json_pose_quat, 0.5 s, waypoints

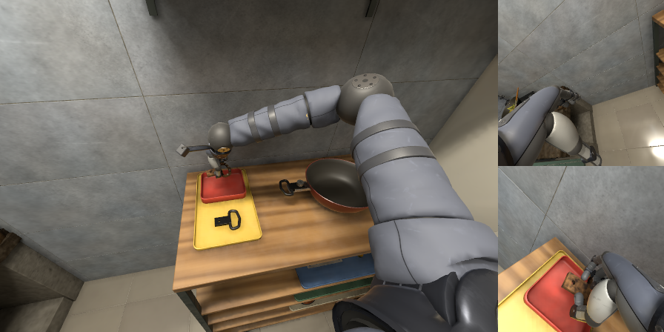R 615 -152 106, 0 0 -100, 100 -9 0, 14, tips 17 27 107, 18 66 108, 6 45 63, -10 43 56, -22 42 51. L 350 449 256, 0 0 -100, -100 0 0, 96, tips 15 12 123, 21 -106 124, 4 -106 125, -13 -107 122, -28 -104 102. Base. Head -27 39. Camera 126 -37 528, 69 -35 -63, -45 -89 0
{"right": {"position": [0.615, -0.152, 0.106], "rotation": [0.001, 0.739, 0.674, -0.001], "gripper": 0.014, "thumb": [0.017, 0.027, 0.107], "index": [0.018, 0.066, 0.108], "middle": [0.006, 0.045, 0.063], "ring": [-0.010, 0.043, 0.056], "little": [-0.022, 0.042, 0.051]}, "left": {"position": [0.350, 0.449, 0.256], "rotation": [0.001, 0.707, -0.707, 0.002], "gripper": 0.096, "thumb": [0.015, 0.012, 0.123], "index": [0.021, -0.106, 0.124], "middle": [0.004, -0.106, 0.125], "ring": [-0.013, -0.107, 0.122], "little": [-0.028, -0.104, 0.102]}, "base": [0.000, 0.000, 0.000], "head": [-0.470, 0.681]}

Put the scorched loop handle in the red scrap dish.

{"right": {"position": [0.615, -0.155, 0.105], "rotation": [0.000, 0.739, 0.674, 0.000], "gripper": 0.000, "thumb": [0.017, 0.034, 0.103], "index": [0.019, 0.058, 0.104], "little": [-0.021, 0.041, 0.051]}, "left": {"position": [0.352, 0.447, 0.257], "rotation": [0.001, 0.707, -0.707, 0.000]}, "base": [0.000, 0.000, -0.003]}
